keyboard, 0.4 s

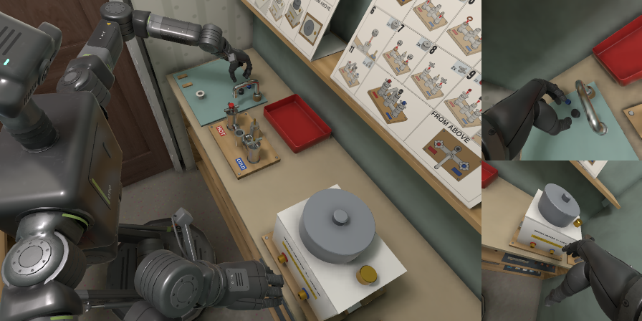R -4 596 114, 0 100 0, 99 0 17, 96, tips 15 -12 123, 21 106 124, 4 106 125, -13 107 122, -28 104 102. L -17 733 912, 0 100 0, -82 0 -57, 36, tips 15 -21 124, 24 -72 126, 7 -72 125, -9 -41 66, -21 -39 59. Base. Camera 834, -2 82 57, 100 2 0

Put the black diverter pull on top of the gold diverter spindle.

L> d1 f27 w6 x1
